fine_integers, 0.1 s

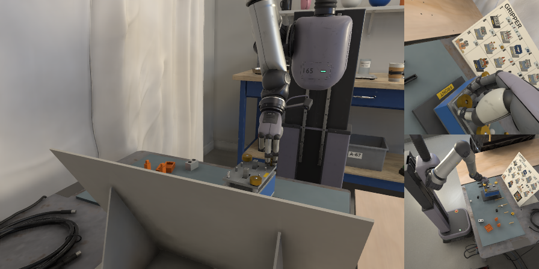R 440 -44 872, -1 0 -100, 99 13 -1, 18, tips 11 23 104, 20 53 105, 6 54 105, -8 36 47. Base. Camera 1099 101 1146, -85 -43 -31, -45 89 0
43958,-4408,87168,-20645,-23610,78,1751,1106,2345,10446,2027,5320,10512,569,5392,10466,-837,3609,4680,0,0,0

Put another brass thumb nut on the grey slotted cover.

43962,-4405,87306,-26688,-16716,-41,256,1753,4223,9931,1843,4307,10174,565,4956,10258,-835,3611,4675,0,5,1
